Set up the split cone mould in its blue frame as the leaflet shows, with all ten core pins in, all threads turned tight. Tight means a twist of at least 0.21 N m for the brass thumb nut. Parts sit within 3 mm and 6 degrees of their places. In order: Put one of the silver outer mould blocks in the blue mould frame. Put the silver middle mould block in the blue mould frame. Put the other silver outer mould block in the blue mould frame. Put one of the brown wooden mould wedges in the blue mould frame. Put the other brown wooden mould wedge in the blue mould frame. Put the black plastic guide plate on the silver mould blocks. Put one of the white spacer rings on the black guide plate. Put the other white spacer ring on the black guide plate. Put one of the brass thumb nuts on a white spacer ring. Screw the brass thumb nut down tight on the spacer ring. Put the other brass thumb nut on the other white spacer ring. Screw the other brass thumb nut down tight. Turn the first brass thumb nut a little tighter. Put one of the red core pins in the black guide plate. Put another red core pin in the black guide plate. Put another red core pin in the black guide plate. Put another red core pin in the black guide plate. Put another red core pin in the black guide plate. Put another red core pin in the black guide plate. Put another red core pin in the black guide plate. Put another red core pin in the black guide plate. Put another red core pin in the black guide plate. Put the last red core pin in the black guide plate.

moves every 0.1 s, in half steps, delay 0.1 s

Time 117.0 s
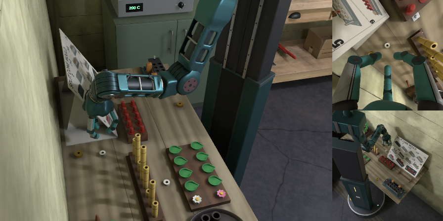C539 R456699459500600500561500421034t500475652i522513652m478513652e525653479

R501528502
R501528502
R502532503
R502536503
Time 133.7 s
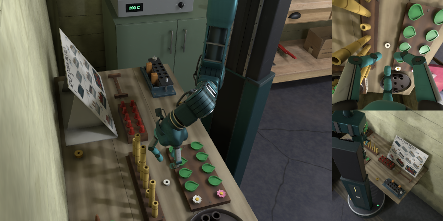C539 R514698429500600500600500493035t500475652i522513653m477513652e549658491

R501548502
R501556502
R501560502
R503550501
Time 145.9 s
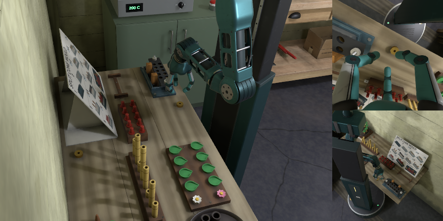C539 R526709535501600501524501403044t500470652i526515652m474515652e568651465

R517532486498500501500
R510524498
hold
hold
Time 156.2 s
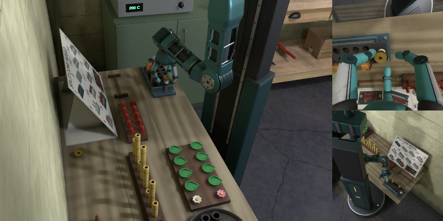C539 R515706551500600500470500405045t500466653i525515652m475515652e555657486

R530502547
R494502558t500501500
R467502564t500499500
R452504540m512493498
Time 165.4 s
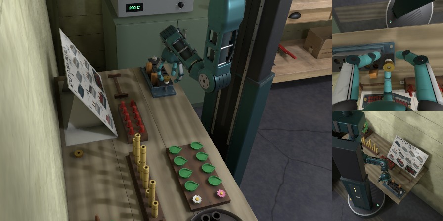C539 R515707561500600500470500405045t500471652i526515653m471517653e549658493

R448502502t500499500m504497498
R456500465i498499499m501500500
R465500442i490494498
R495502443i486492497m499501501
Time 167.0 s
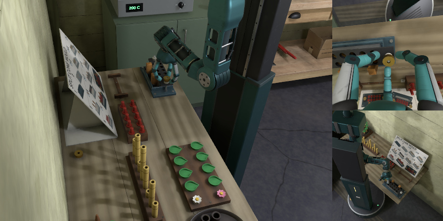C539 R512707555500600500469500405043t500470652i526515652m474515652e551657491

hold
R499484506t500502499i497498499m502499499
R499464498500496500500t500505499i493496498m507496498
R488460472500490500500t500501500i498499499m502499499
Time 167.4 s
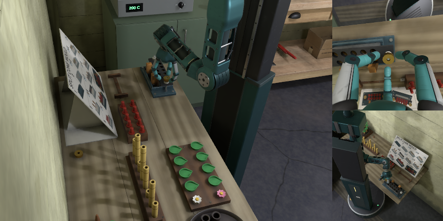C539 R511703556500600500470500405038t500472652i523513652m476514652e551658491

R474466445500484500500t500499501i502501501m499501501
R460478428500480500500
R450488418498476501500
R449492416498472501500
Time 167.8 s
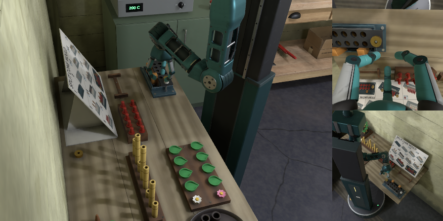C539 R503697540500600501485501401041t500471652i525514652m475514653e555657489

R451490415498470501500
R451490412497468499500
R451492412497468499500
R448490412498470501500
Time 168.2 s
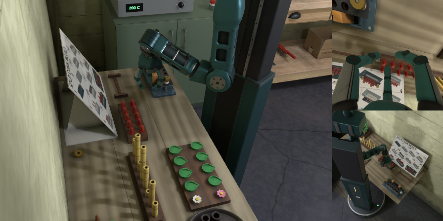C539 R492694521501600501508501400041t500471652i525514653m475514653e556657491

R447490413498470501500
R447490413497470499500
R450492413497470499500
R450490413497468502500
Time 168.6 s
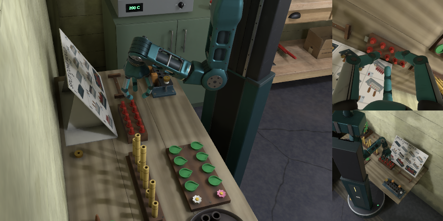C539 R480692501501600501531501405041t500471652i525514653m475514653e548658493

R448490412497468502500
R448490412497470499500
R448490412497470499500
R448490414498470501500
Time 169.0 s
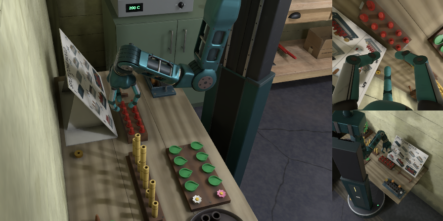C539 R469689481500600500552500415041t500471652i525514653m475514653e537657488

R451490415498470501500
R450488413498470501500
R450488413498470501500
R451492415498470501500
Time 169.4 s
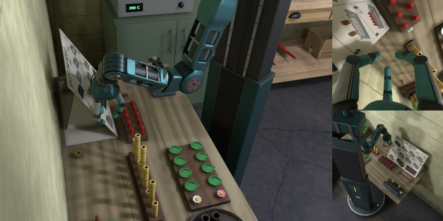C539 R457687462500600501570500429041t500471652i525514653m475514653e525653480

R451498415498470501500
R454518420498470501500
R460544428498474501500
R473570451498480501500
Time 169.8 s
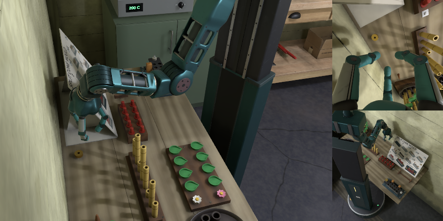C539 R446691444500600501584500446041t500471652i525514653m475514653e516648471

R485588471498484501500
R496586491498490501500
R501572502
R503554505
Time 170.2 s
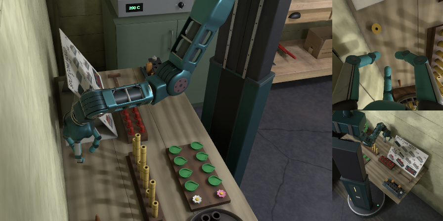C539 R444709439501600501588500453041t500471652i525514653m475514653e515647470

R503536505
R502518503
hold
R502500503
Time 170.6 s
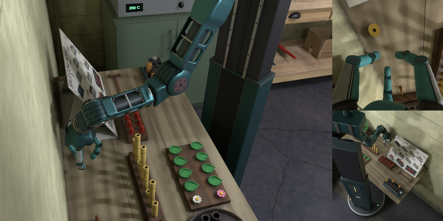C539 R444714440500600500588500453041t500471652i525514653m475514653e515647470

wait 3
R504498502
R506496501
hold
hold
R497504507
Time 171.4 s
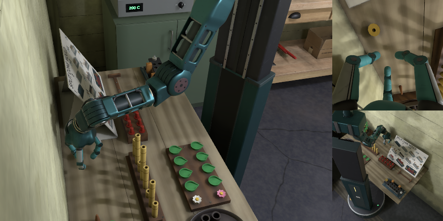C539 R444713440500600500588500453041t500471652i525514653m475514653e516647470

R491508516
R486512522
R483516529
R481514535
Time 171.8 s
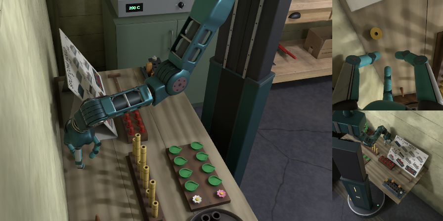C539 R442715443500600500588500453041t500471652i525514653m475514653e514647471

R481512540
R482508541
R485506542
R491510536
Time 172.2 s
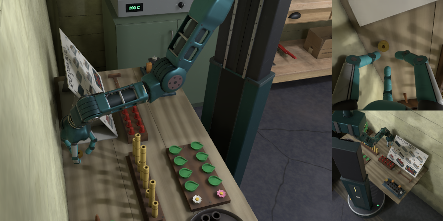C539 R437718451500600500588500453041t500471652i525514653m475514653e512647474

R494514526
R499514516
R500510507
R502510503
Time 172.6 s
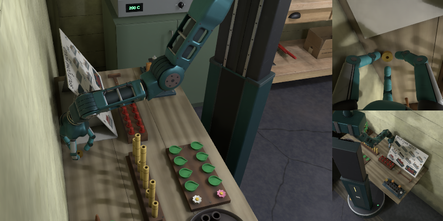C539 R435721455500600500588500453041t500471652i525514653m475514653e511646475

R502510503
R504510502
R504508502
R503506501
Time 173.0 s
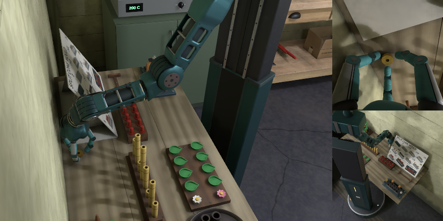C539 R435723456500600500588500453041t500471652i525514653m475514653e510646475

R503506501
hold
hold
hold
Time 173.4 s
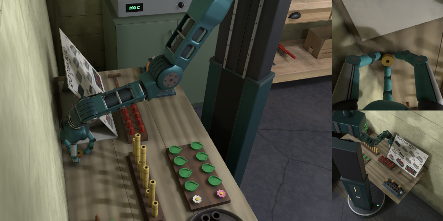C539 R435724455500600500588500453041t500471652i525514653m475514653e509646475

Rt500505500i496497500m505497500
hold
Rt500505500i495497500m505497500
Rt500505500i495497500m505497500
Rt500505500i495497500m505497500
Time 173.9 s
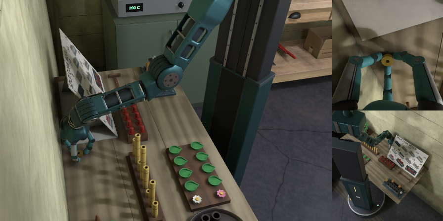C539 R435724455500600500588500453029t500477653i520512653m481511653e510646475

Rt500501500i499500500m505497500
Rt500504498i495497497m505497497
Rt500510495i487493493m512493493
Rt500515493i481489489m518490489
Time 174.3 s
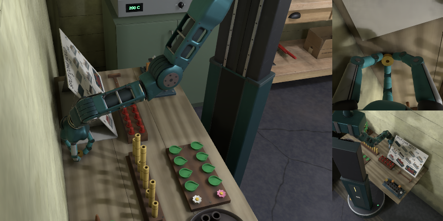C539 R435724455500600500588500453025t500479652i519511652m483510652e510646475

R502498503t500515493i481489489m518489489
Ri481489490
hold
hold
R504492502i482489490
